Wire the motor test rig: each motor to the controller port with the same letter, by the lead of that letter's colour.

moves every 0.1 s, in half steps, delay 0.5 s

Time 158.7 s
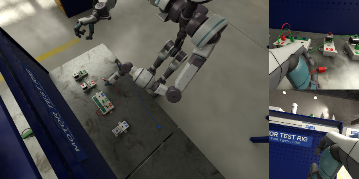C567 R428674415473565429432435466017t524532633i525585635m508554593e486659575 L462769384451584524544500590018t524468633i525415635m509445592e602739342

L477500512500508500500e480488499
L469502516500510500500e473490504
L467506519500512500500e475492506
L473514517500510500500
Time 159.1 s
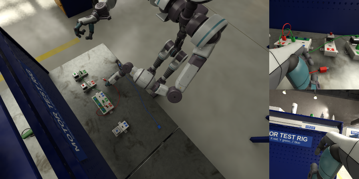C567 R427674415473565429432435466017t524532633i525585635m508554593e486659575 L462769384451584524544500590018t524468633i525415635m509445592e603739341

L482520509500506500500
L495524503
L499516502
L500504503
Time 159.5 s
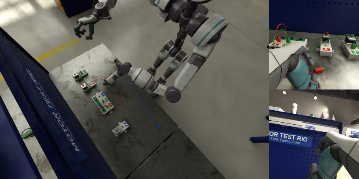C567 R428674415473565429432435466017t524532633i525585635m508554593e486659575 L457770387453584527550500586018t524468633i525415635m509445592e599737341

L502496504
L505494507
L507492508
L505494509
